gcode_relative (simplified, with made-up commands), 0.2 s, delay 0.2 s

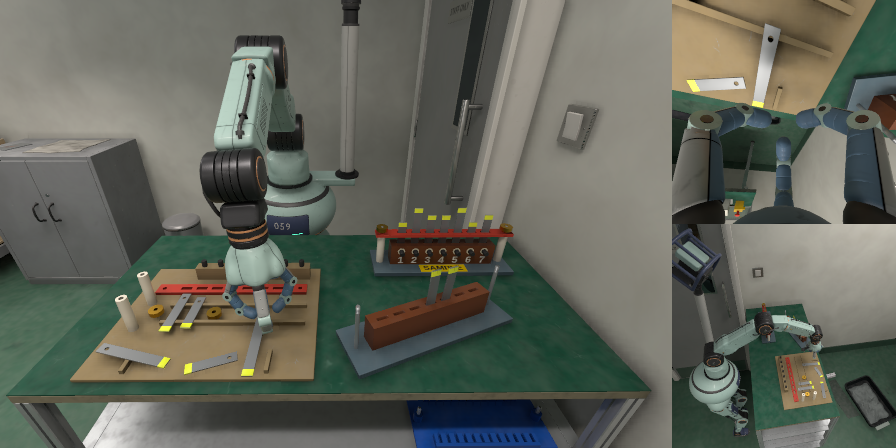R 645 41 100, 9 9 -99, 23 97 10, 31, tips 0 -24 133, 20 12 133, -20 11 133. Base. Camera 1040 156 493, -88 1 -47, 1 100 0

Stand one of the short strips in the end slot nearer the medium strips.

G91 G1 X5.1 Y-32.0 Z-12.5 A0.6 B2.9 C-7.4 S30.8
